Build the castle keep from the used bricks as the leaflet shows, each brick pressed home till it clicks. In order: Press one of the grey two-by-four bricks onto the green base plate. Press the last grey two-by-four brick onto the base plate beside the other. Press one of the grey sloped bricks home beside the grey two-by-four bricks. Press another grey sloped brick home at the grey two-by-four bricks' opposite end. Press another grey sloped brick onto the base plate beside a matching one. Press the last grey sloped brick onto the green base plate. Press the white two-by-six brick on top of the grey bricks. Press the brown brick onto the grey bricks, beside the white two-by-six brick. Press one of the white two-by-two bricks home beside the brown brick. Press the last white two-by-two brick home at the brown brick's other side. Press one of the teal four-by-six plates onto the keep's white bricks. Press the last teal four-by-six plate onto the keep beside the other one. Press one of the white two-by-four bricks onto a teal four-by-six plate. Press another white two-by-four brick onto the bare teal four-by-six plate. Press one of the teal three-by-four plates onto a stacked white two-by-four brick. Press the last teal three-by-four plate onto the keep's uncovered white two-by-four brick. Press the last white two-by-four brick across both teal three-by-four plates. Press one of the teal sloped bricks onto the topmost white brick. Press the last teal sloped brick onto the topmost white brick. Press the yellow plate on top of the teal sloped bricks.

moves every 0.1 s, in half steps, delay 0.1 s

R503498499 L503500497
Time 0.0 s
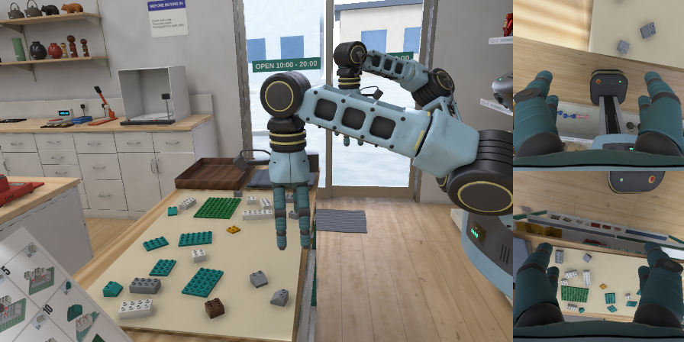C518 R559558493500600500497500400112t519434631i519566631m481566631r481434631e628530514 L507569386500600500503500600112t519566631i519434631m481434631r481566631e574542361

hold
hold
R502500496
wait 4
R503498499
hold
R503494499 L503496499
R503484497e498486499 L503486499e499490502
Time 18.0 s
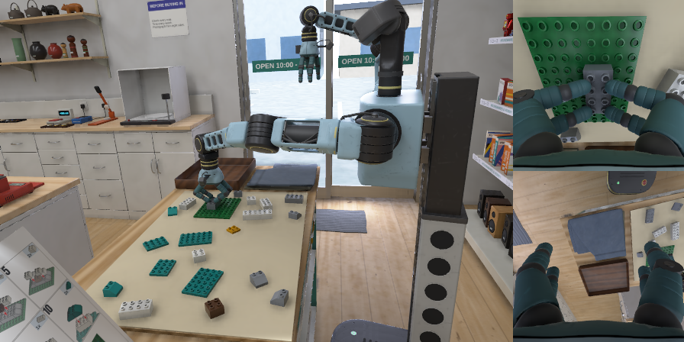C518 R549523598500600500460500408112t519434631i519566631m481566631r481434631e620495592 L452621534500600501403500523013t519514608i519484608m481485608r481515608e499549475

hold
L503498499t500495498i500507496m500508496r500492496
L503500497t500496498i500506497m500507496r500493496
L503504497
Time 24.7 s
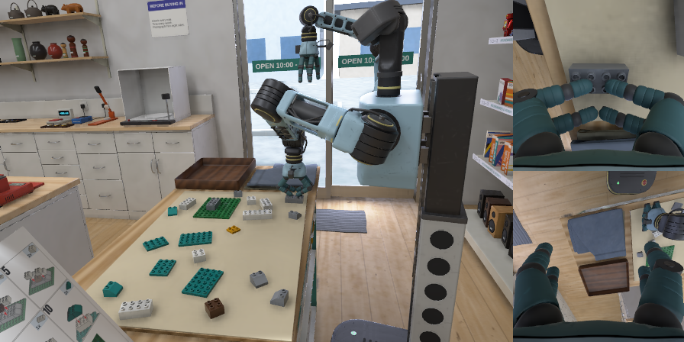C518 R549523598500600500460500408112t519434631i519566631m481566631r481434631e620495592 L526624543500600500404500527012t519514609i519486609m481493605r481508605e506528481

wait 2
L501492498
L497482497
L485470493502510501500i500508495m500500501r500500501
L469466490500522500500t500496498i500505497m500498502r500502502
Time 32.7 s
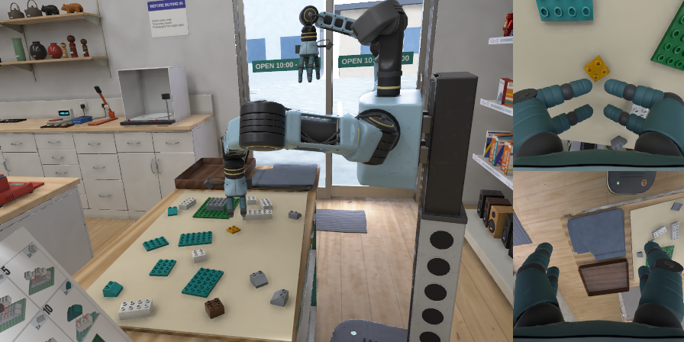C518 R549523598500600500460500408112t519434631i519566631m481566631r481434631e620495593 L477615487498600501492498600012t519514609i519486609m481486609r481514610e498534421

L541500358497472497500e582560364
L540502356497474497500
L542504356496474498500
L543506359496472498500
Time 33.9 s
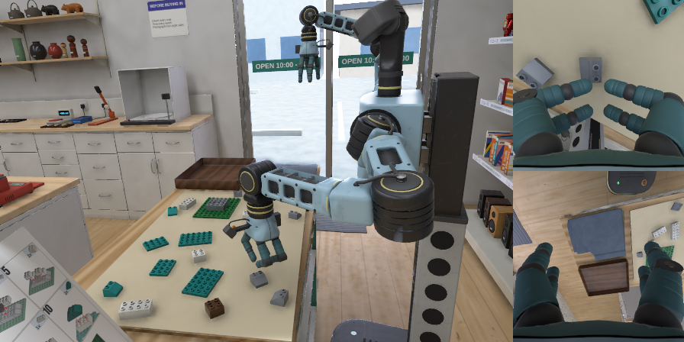C518 R549523598500600500460500408112t519434631i519566631m481566631r481434631e620495592 L494617427500600501454499589012t519514609i519486609m481486609r481514610e551560377

hold
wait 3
L502500501
L503500503
hold
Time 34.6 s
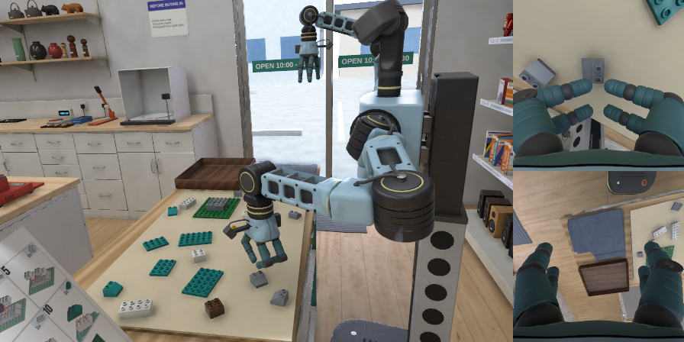C518 R548523598500600500460500408112t519434631i519566631m481566631r481434631e620495592 L494618427500600500454500589012t519514609i519486609m481486609r481514610e551560377

hold
hold
L501508498
L501518498
L501524498
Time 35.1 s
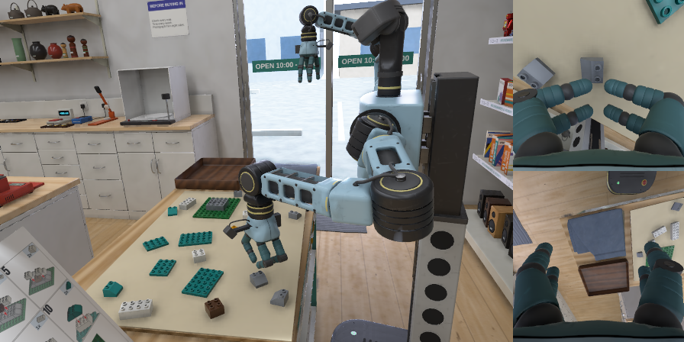C518 R548523598500600500460500408112t519434631i519566631m481566631r481434631e620495592 L494618427500600500454500589012t519514609i519486609m481486609r481514610e551560377

L503524499
L503520499
L503516499
hold
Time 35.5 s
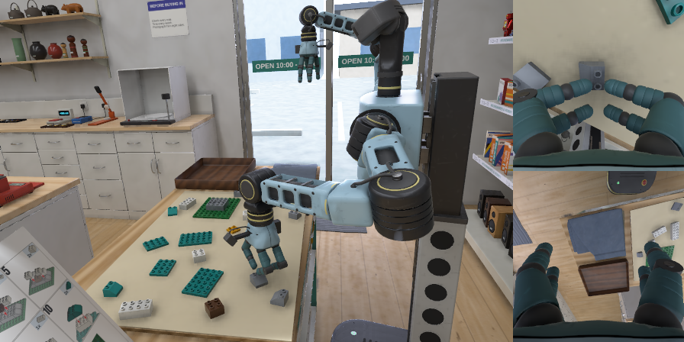C518 R548523598500600500460500408112t519434631i519566631m481566631r481434631e620495592 L494623427500600500454500589012t519514609i519486609m481486609r481514610e551559377

hold
hold
Lt500495501i500505500m500505500r500494500
hold
Lt500495500i500505499m500505499r500494499
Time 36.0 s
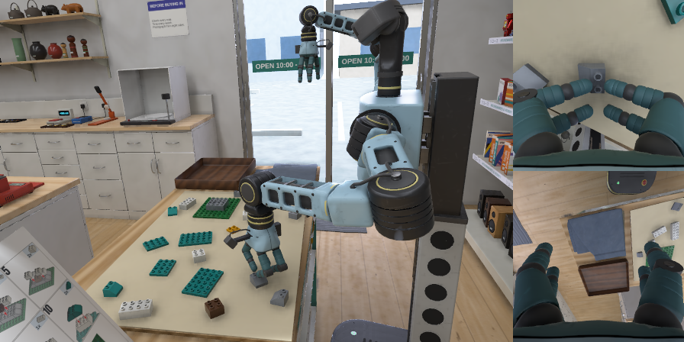C518 R548523598500600500460500408112t519434631i519566631m481566631r481434631e620495592 L494624427500600500454500589010t519513609i519486609m481486609r481513610e551559377

Lt500498500i500501500m500505500r500494500
Lt500500499m500505500r500495500
Lt500499500i500501500m500503500r500498500
Lt500497498i500504498m500502498r500498497
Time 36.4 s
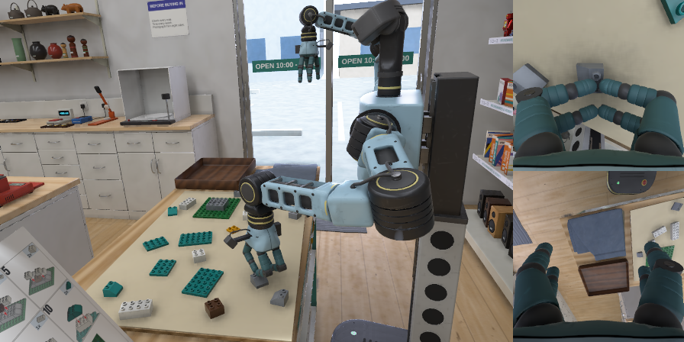C518 R548523598500600500460500408112t519434631i519566631m481566631r481434631e620495592 L494624427500600500454500589002t519508609i519490609m481492609r481506610e551559377

Lt500496498i500506497m500504496r500496496
Lt500496497i500506496m500505495r500495495
Lt500496498i500505497m500505496r500494496
Li500506496m500505496r500494496
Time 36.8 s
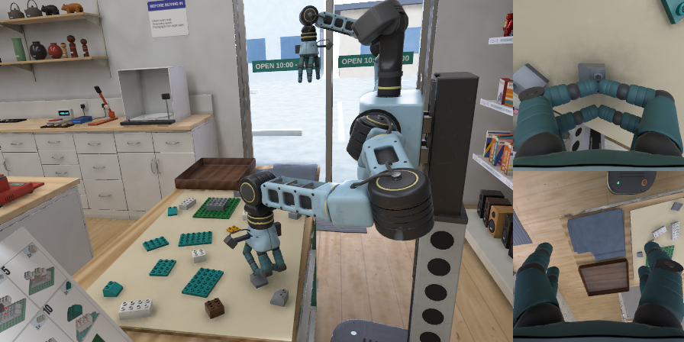C518 R548523598500600500460500408112t519434631i519566631m481566631r481434631e620495592 L494624427500600500454500589000t519506608i519493608m481494608r481506608e551559377

Lm500506496r500494496
Lt500495497i500507495r500493495
Lm500507495
L502498501
L502490501
L501480503
L495476520500504500500
L489476543500508500500
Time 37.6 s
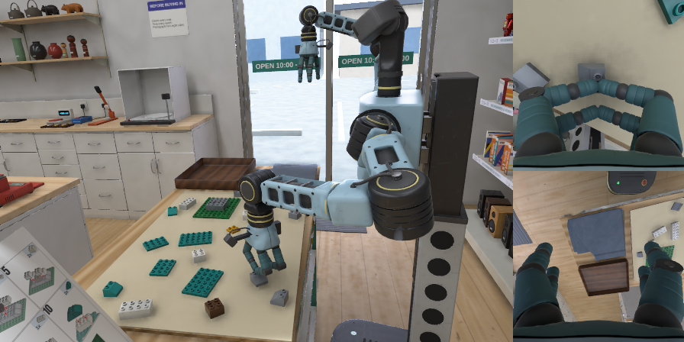C518 R548523598500600500460500408112t519434631i519566631m481566631r481434631e620495592 L494622427500600500454500589000t519506609i519492609m481494608r481505608e551559377

L476478575500516500500
L468478602500522500500
L460478625500526500500
L457478636502528501500
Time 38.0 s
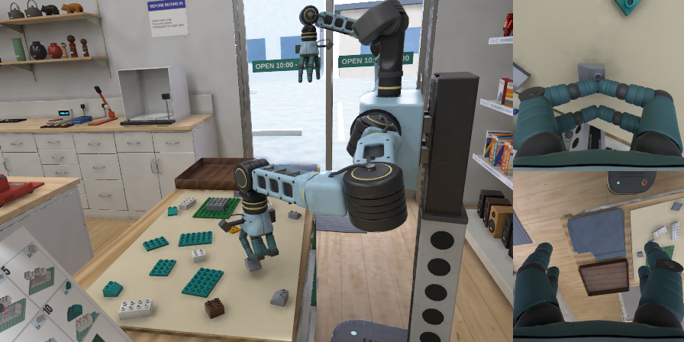C518 R549523598500600500460500408112t519434631i519566631m481566631r481434631e620495592 L490618438500600499461501592000t519506609i519492609m481494608r481505608e538555379

L454480642502530501500e361438597
L455480645502530501500e375436610
L455482646502532501500
L455484646504532502500
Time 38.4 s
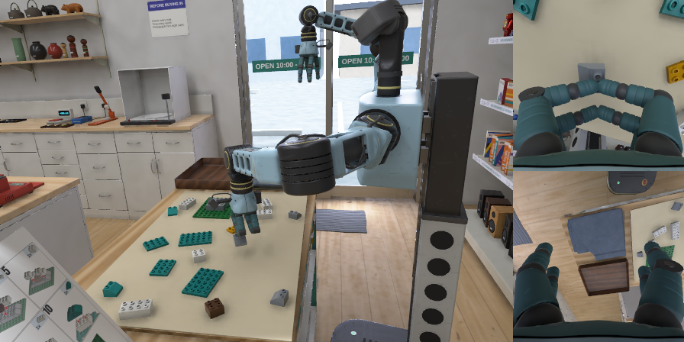C518 R548523598500600500460500408112t519434631i519566631m481566631r481434631e620495592 L482615462501600499478501598000t519506609i519492609m481494608r481505608e513544395

L454488648504532502500
L455492646504530502500
L455494646504530502500
L455496645504530502500
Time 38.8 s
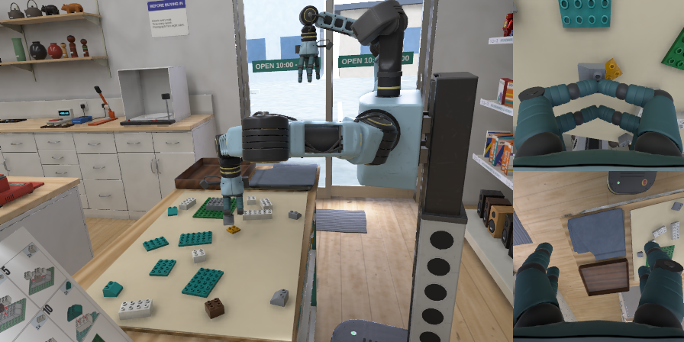C518 R548523598500600500460500408112t519434631i519566631m481566631r481434631e620495592 L473613488501600499497501600000t519506609i519492609m481494608r481505608e498539419

L457498636503528503500
L461500623503526503500
L469502596503520503500
L479506570504516502500
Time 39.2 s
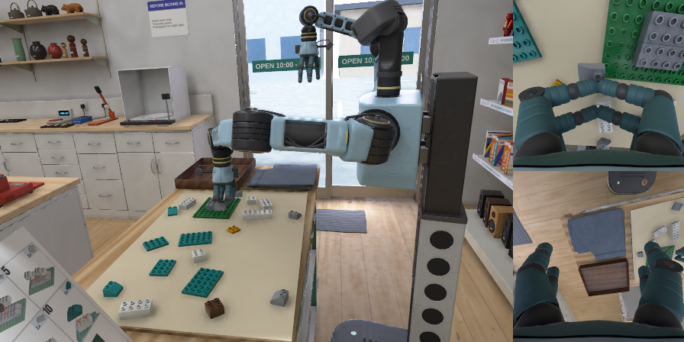C518 R549523598500600500460500408112t519434631i519566631m481566631r481434631e620495592 L465612512501600499514501599000t519506609i519492609m481494608r481505608e492540443

L487510538
L493512515
hold
hold
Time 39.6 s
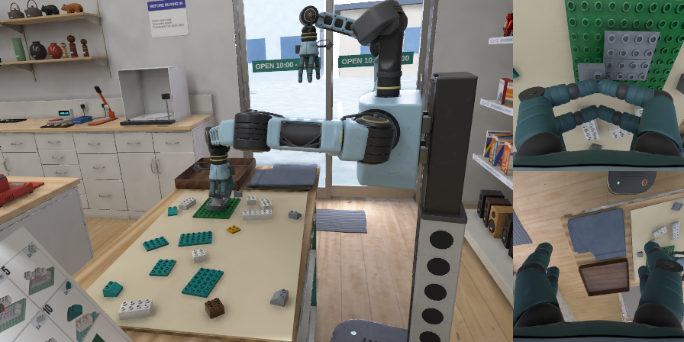C518 R549523598500600500460500408112t519434631i519566631m481566631r481434631e620495592 L462614522500600500521500598000t519506609i519492609m481494608r481505608e493543453

L501500498501500503500
hold
hold
L500504496
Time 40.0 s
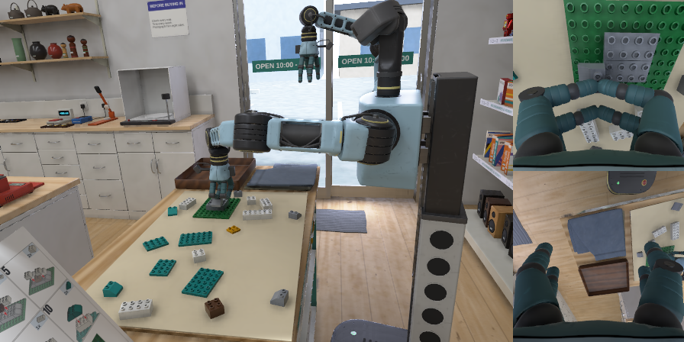C518 R549523598500600500460500408112t519434631i519566631m481566631r481434631e620495592 L462615522499600500521500598000t519506609i519492609m481494608r481505608e493543453

L500508496501498498500
L499514497
L501516498
L502518501
